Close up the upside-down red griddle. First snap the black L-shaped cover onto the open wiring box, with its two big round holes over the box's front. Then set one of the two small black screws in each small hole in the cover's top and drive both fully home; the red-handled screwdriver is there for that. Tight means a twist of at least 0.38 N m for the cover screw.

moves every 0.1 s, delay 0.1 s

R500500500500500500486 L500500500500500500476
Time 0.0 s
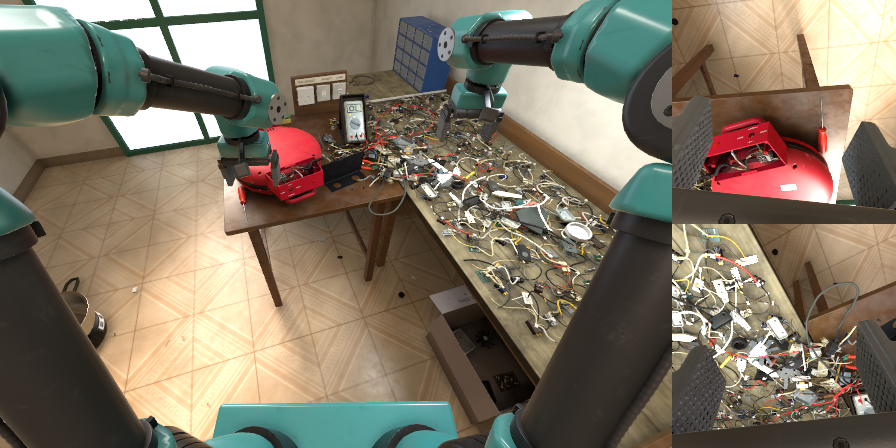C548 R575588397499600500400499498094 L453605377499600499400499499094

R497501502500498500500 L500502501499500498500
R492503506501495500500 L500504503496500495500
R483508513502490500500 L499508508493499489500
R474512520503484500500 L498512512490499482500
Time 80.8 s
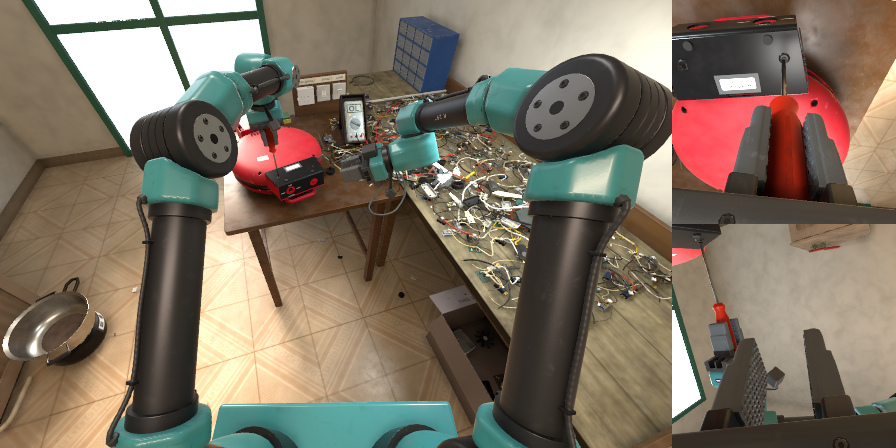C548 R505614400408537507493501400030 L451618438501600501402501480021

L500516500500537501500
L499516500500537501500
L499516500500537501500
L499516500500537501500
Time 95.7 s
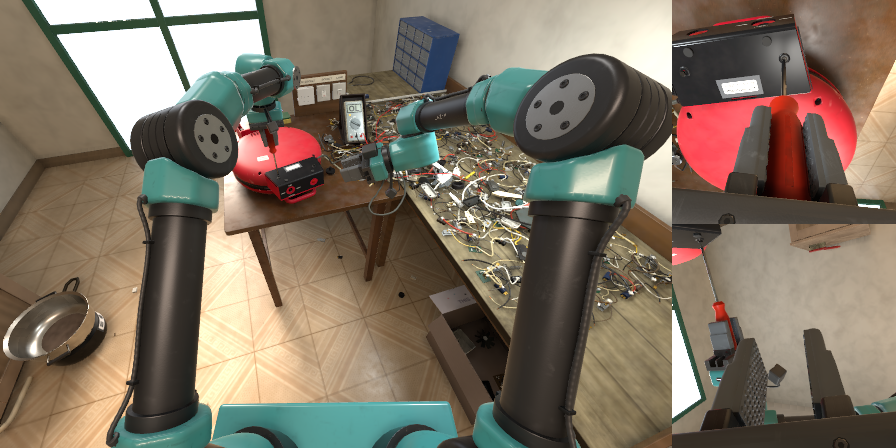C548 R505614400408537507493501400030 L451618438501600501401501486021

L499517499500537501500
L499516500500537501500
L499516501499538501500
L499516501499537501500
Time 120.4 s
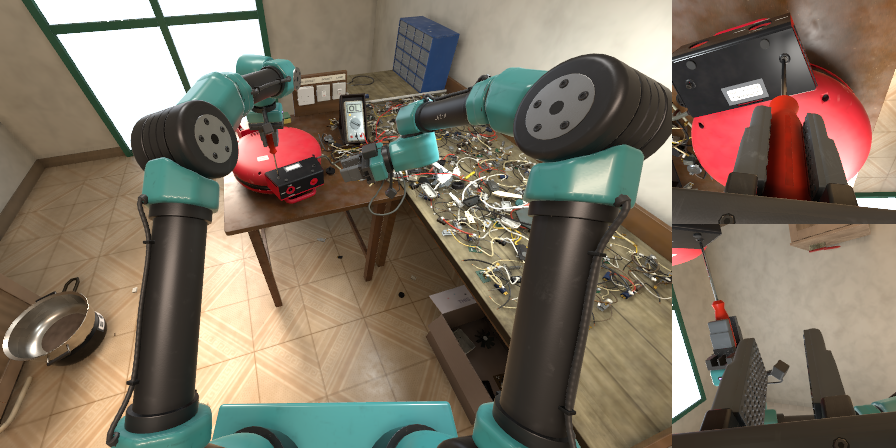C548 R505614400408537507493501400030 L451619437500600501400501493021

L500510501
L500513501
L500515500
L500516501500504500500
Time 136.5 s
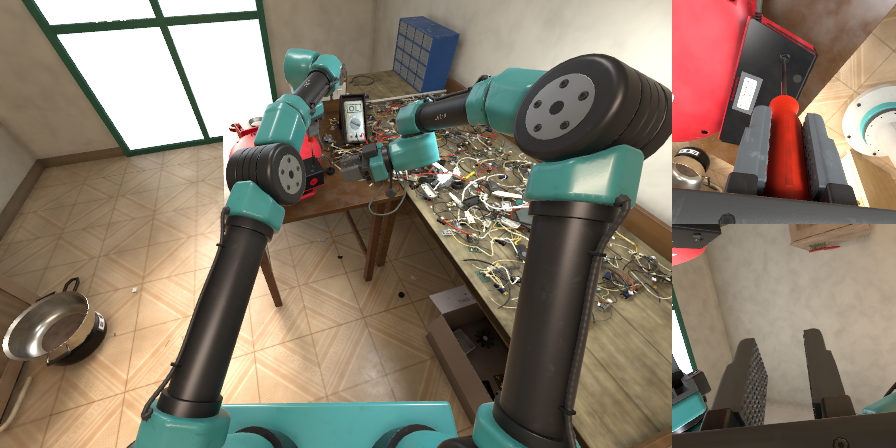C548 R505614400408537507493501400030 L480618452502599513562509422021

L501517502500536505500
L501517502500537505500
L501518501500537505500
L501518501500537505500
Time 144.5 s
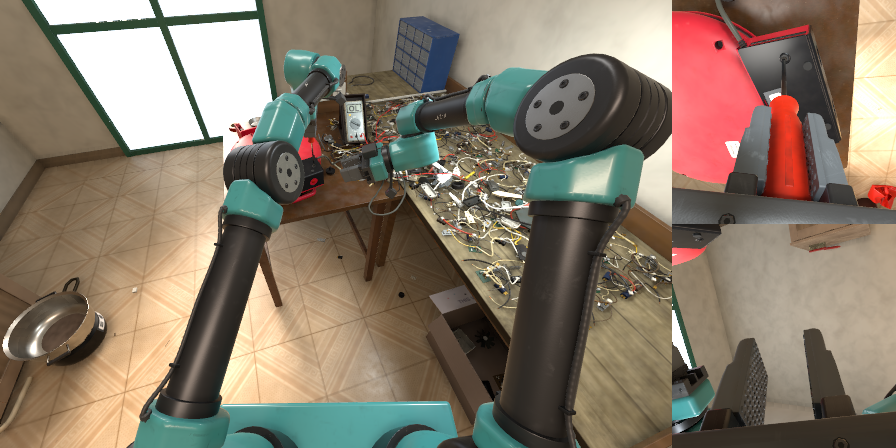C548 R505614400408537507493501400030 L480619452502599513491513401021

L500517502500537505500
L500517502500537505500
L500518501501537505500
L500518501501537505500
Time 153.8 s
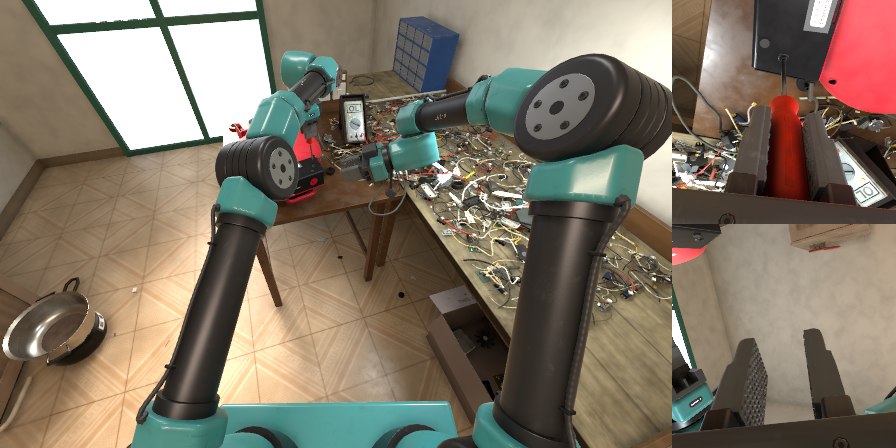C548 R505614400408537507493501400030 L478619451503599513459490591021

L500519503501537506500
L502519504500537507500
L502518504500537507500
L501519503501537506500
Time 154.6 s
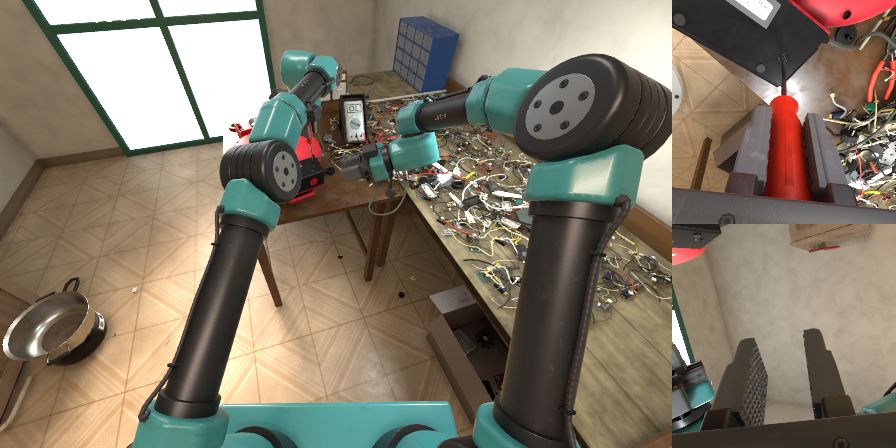C548 R505614400408537507493501400030 L478619452503599512562488578021

L500519503501528504500
L501519503500513503500
hold
hold
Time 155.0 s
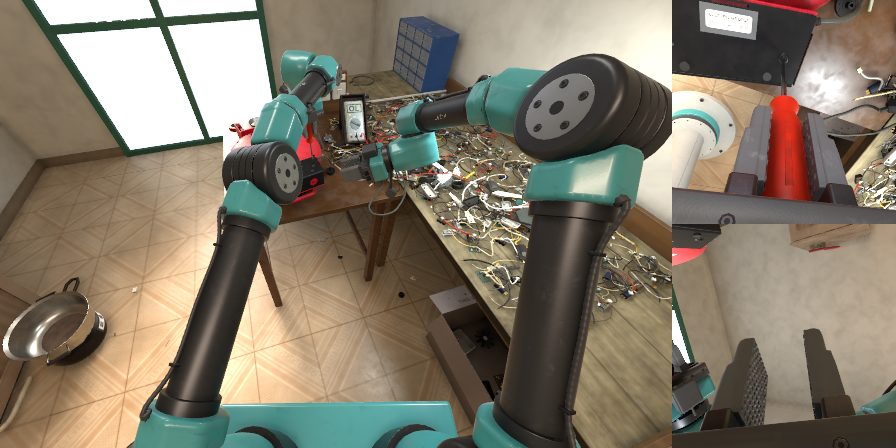C548 R505614400408537507493501400030 L479619452503599513586491549021

L501517503
L501508502
L499499501499498500500
L499497500499480498500
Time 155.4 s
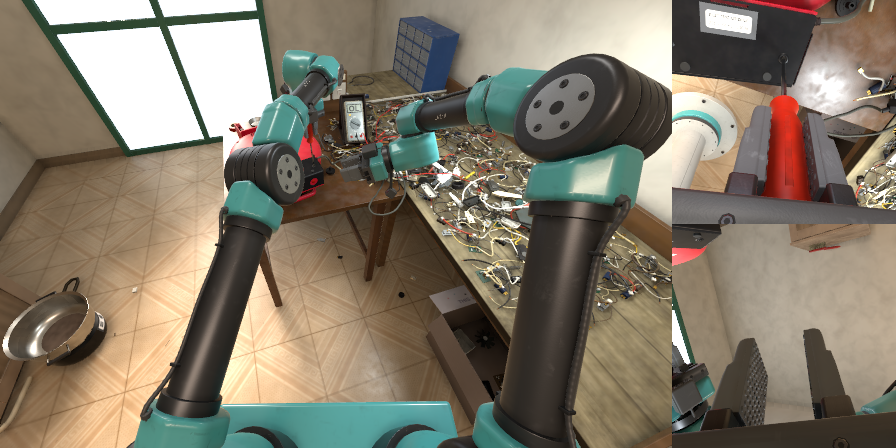C548 R505614400408537507493501400030 L479619452502599512587492549021

L499497499499460495500
L499498498499451494500
L500500499498450494500
L501500499498450494500
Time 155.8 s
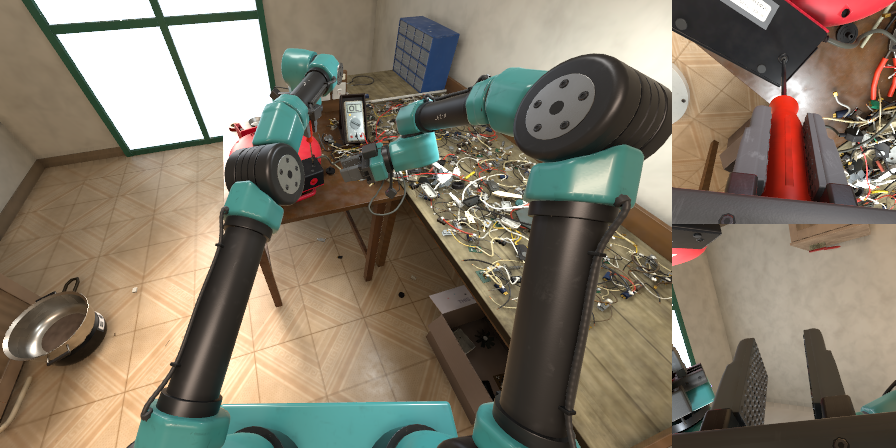C548 R505614400408537507493501400030 L478618452502599512551488585021

L501500498499449494500
L499499498499449493500
L500500498499448493500
L500500499498448493500
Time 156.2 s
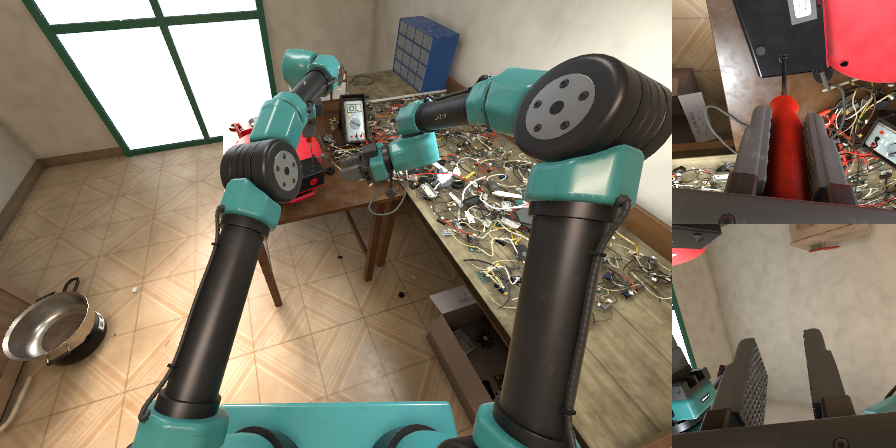C548 R505614400408537507493501400030 L479618451502599512477489597021

L502499500498450494500
L501500500498450494500
L502500499499449494500
L500500499499449493500
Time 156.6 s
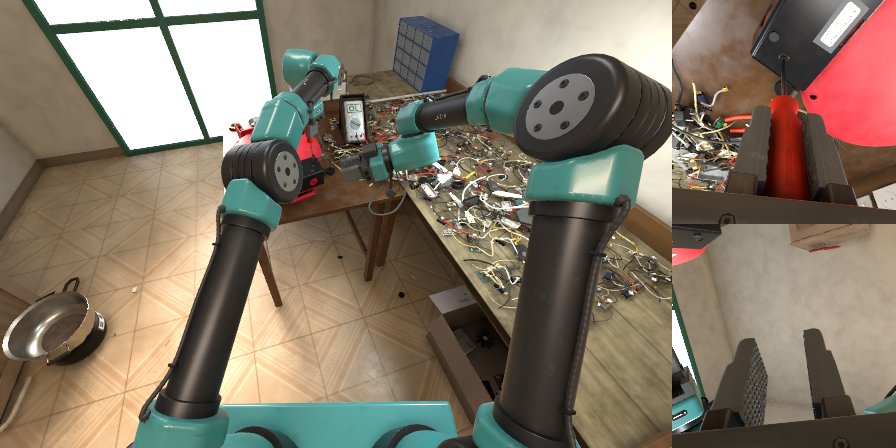C548 R505614400408537507493501400030 L479618451502599511415496553021

L501500499499449493500
L500500500499449493500
L503499500499449494500
L502499502498449494500
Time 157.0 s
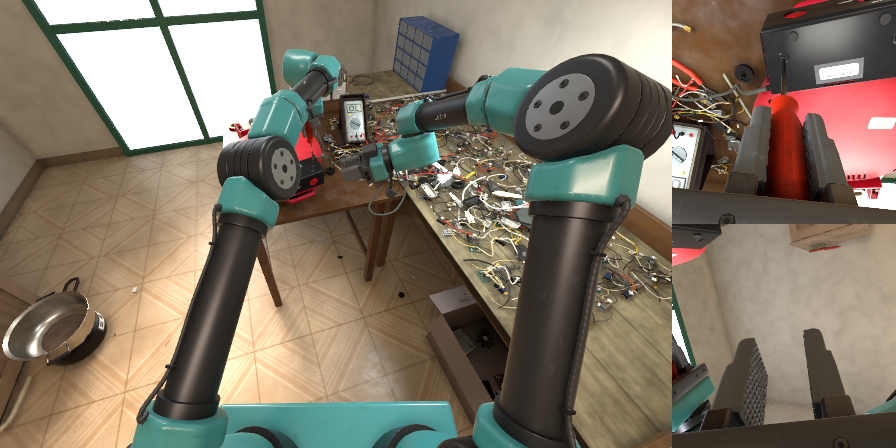C548 R505614400408537507493501400030 L479618451502599512403505478021

L501499502498449493500
L500501500499449493500
L501499501499450494500
L501500501499449494500
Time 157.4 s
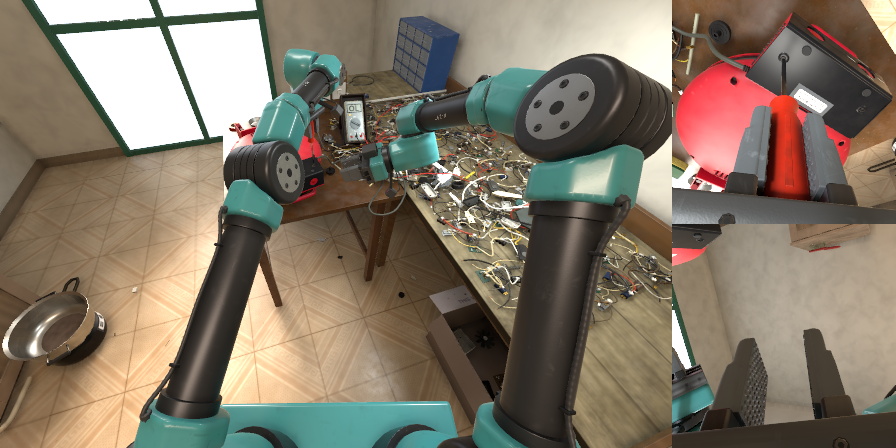C548 R505614400408537507493501400030 L480618451502599512447511416021

L500501502498447493500
L499498501499447493500
L499501502498446493500
L499500501499450494500
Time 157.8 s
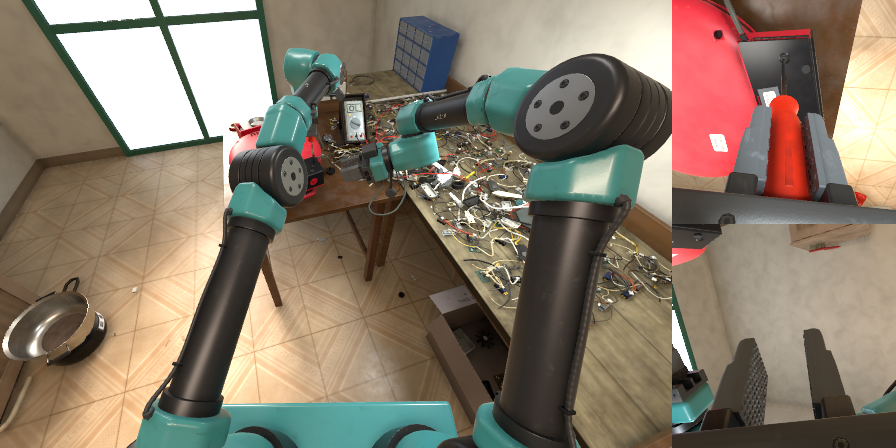C548 R505614400408537507493501400030 L480619452502599512523511403021

L500511502499469496500
L499515502500489498500
L500516503
hold
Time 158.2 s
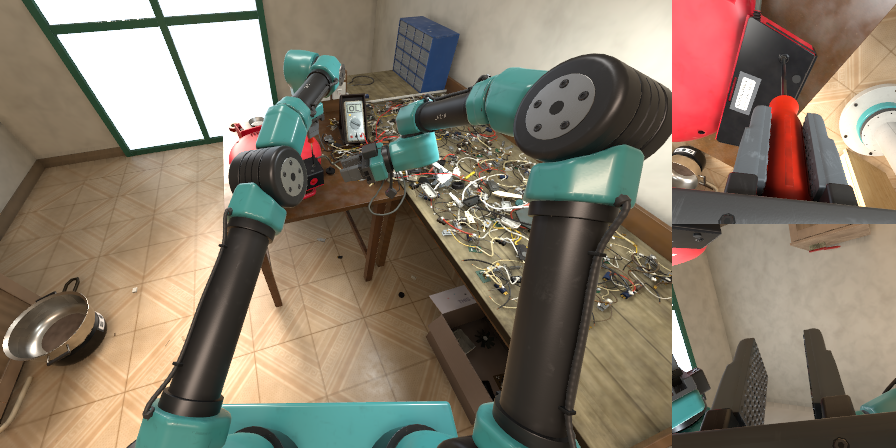C548 R505614400408537507493501400030 L480619452503599512566507425021

L501516503
hold
hold
L501516503500503501500
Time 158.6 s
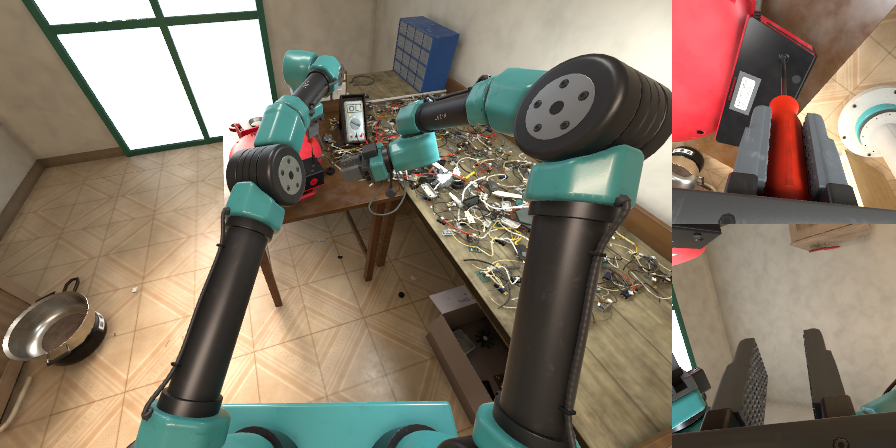C548 R505614400408537507493501400030 L479619452503599512566507426021

L502517503500516503500
L502518502501529505500
L502519502501535505500
L501519503500537505500
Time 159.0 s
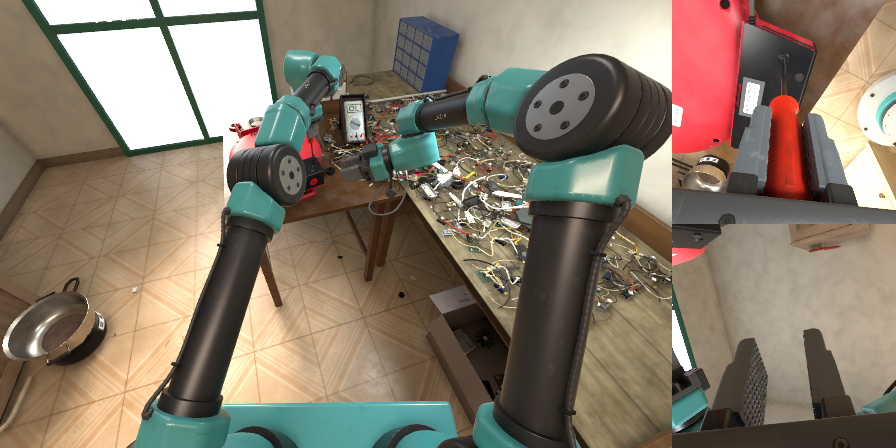C548 R505614400408537507493501400030 L480619452502599513548510413021

L501519503500537505500
L501519502501537505500
L501519502501537505500
L501519503500538505500
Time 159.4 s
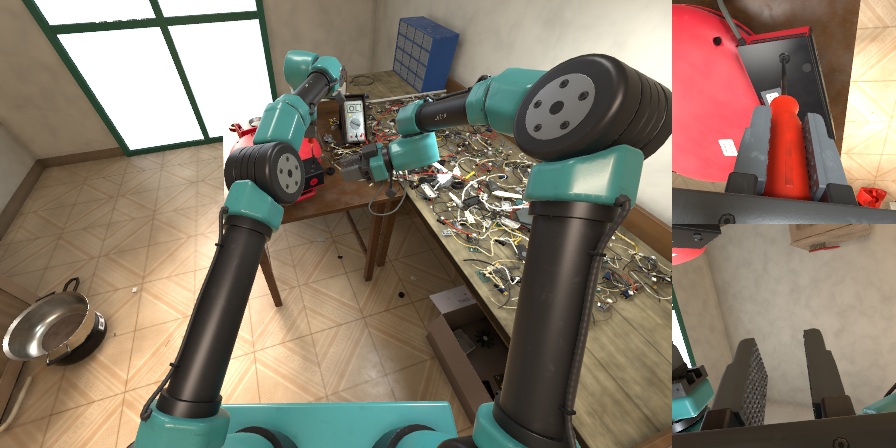C548 R505614400408537507493501400030 L480619452502599513497513401021

L501519503500538505500
L501519501501537505500
L501519501501537505500
L500519502500537505500
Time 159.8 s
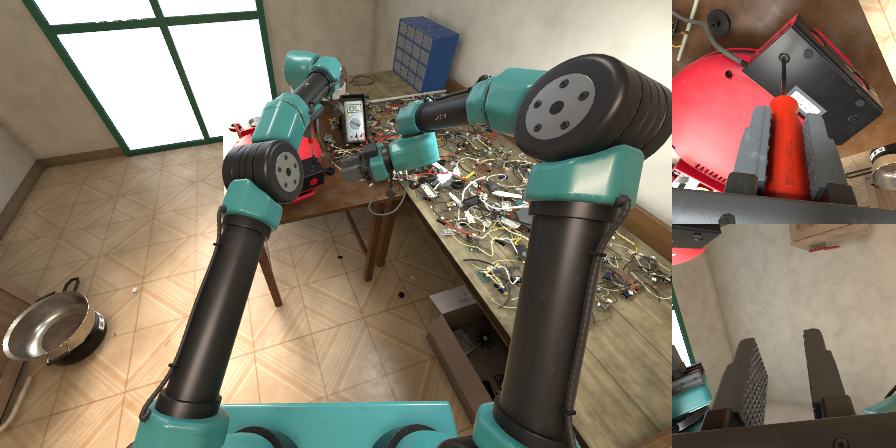C548 R505614400408537507493501400030 L480619451502599513445512417021

L500519502500537505500
L500519502500537505500
L500519502500537505500
L500520502500537505500
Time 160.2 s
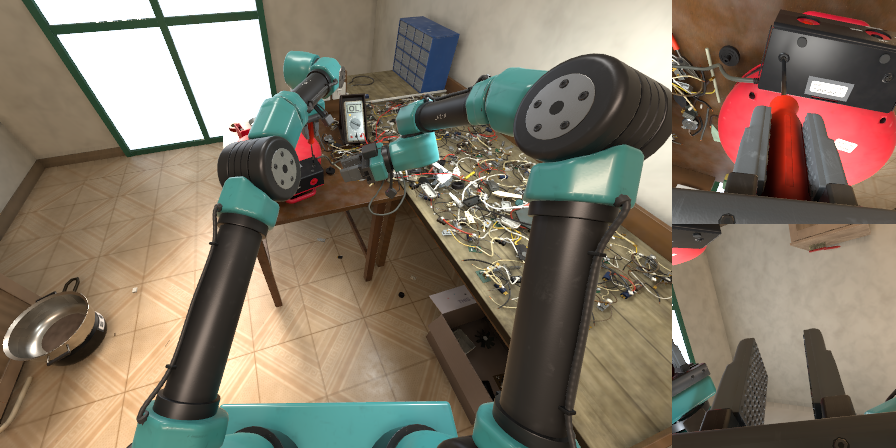C548 R505614400408537507493501400030 L480619451502599513409507458021

L500519502500537505500
L500519503500537505500
L500519503500537505500
L499519503500537505500
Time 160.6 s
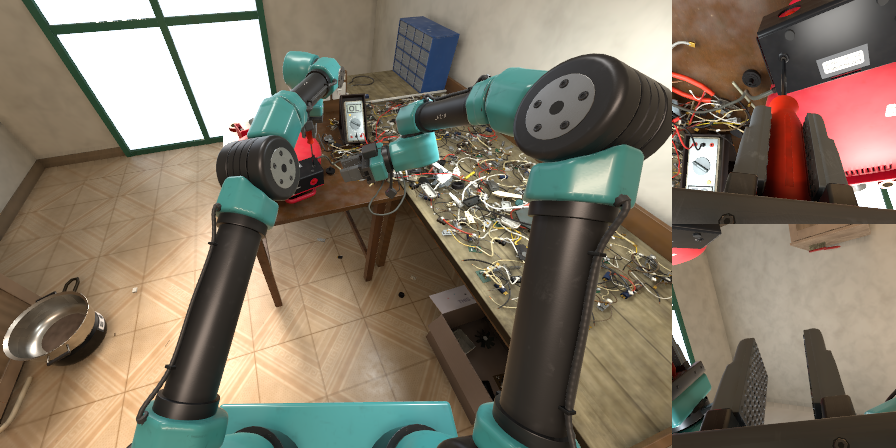C548 R505614400408537507493501400030 L479619451502599513401501511021

L499519503500537505500
L499519503500537505500
L501519502501537506500
L501519502501537506500
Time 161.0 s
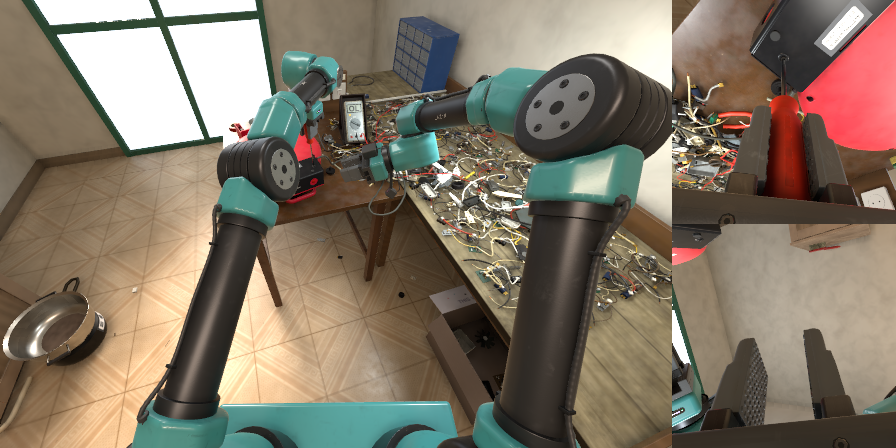C548 R505614400408537507493501400030 L479619451503599512421495561021

L501519503500537506500
L499519503500537505500
L499519504500537505500
L501519504500537506500
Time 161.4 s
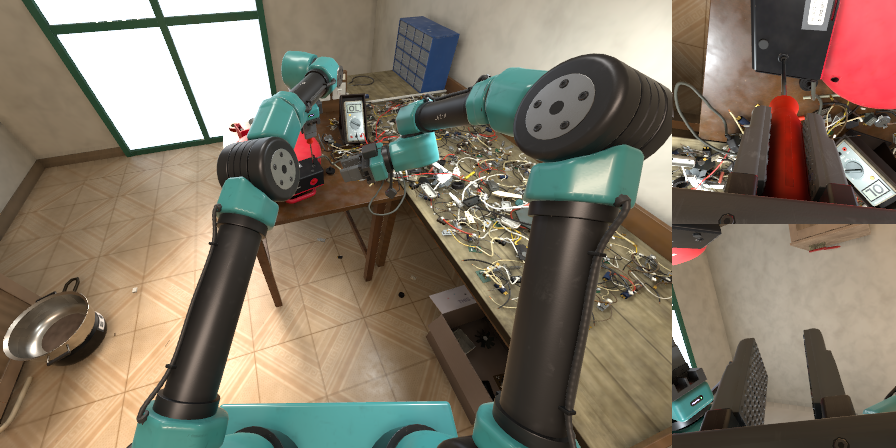C548 R505614400408537507493501400030 L478619451503599513464489593021

L502519503501537507500
L501519503501537506500
L499519504500537505500
L501519504500537506500
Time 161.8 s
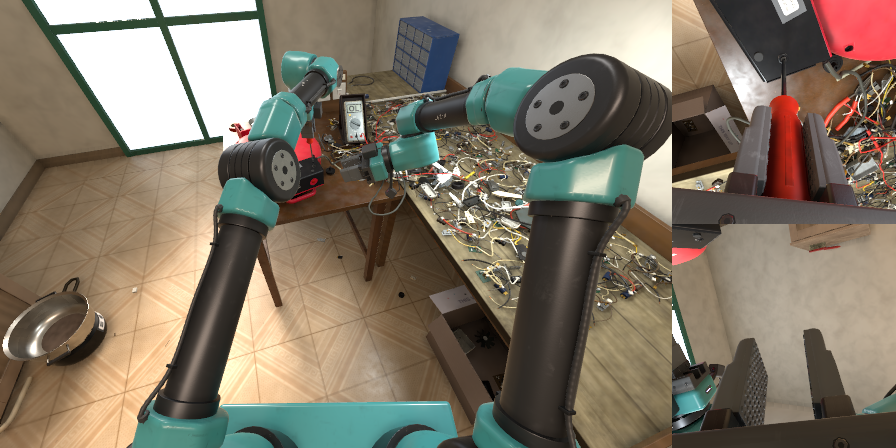C548 R505614400408537507493501400030 L478619452503599513518487598021

L502519503501537507500
L501519503501536506500
L501519503501536506500
L501519504500535506500
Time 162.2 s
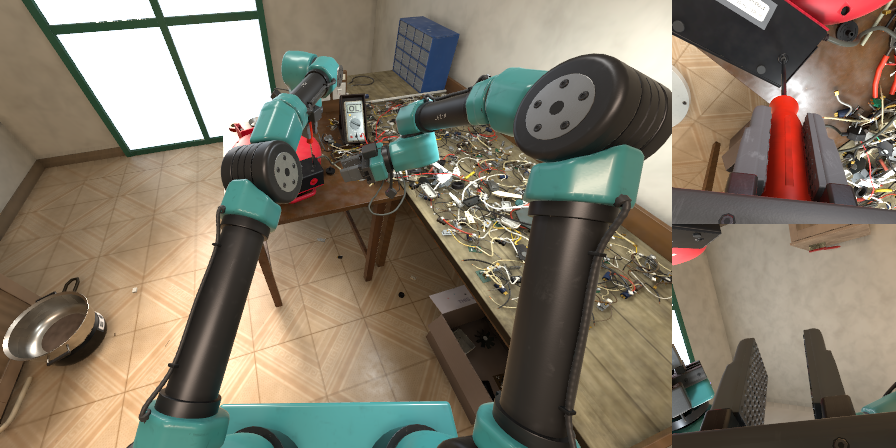C548 R505614400408537507493501400030 L479619452503599513566488574021

L500519504500523504500
hold
hold
L501519503
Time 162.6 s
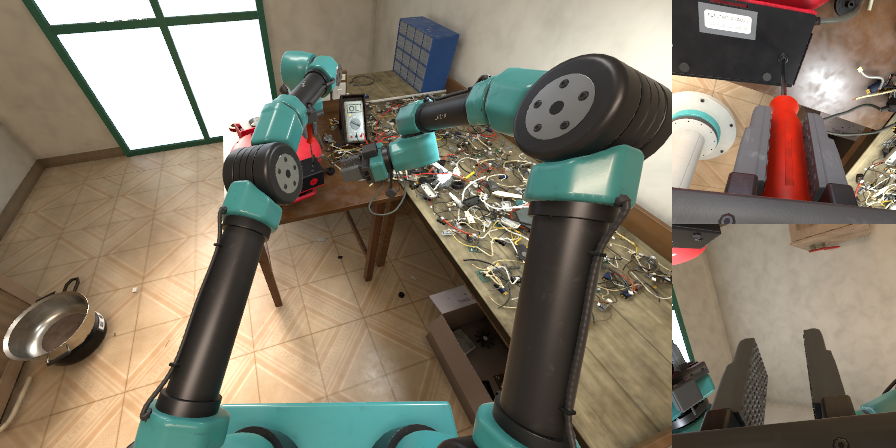C548 R505614400408537507493501400030 L478619452504599512587490549021

hold
L501517503
L500508502
L500500500500497501500
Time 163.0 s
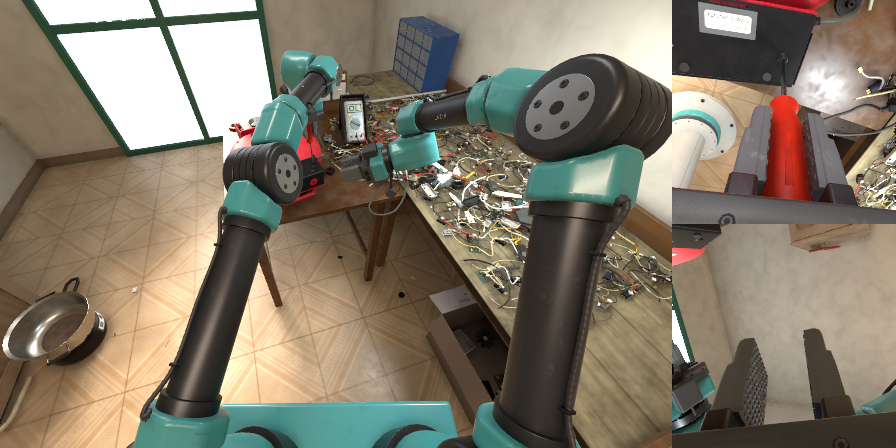C548 R505614400408537507493501400030 L479619452504599512587491549021

L500498500499479499500
L500497500498460496500
L500499499498451494500
L500499498499450494500
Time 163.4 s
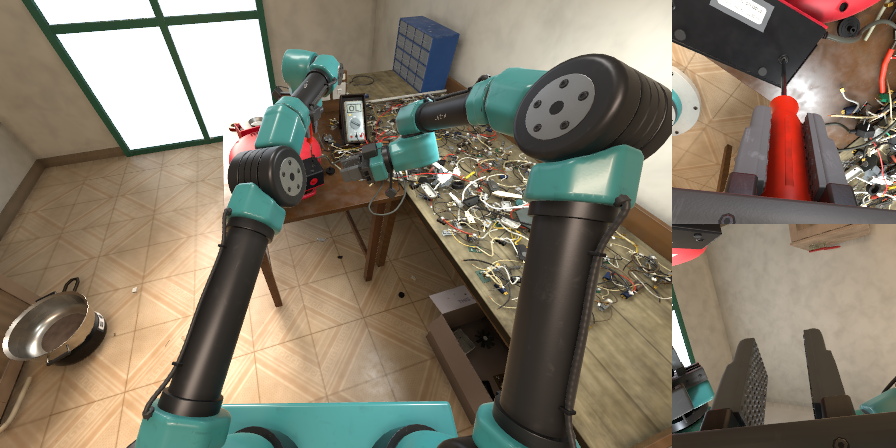C548 R505614400408537507493501400030 L479619452502599512560489580021

L500500498499449494500
L500500498499449493500
L500499498499449493500
L500500499498450493500
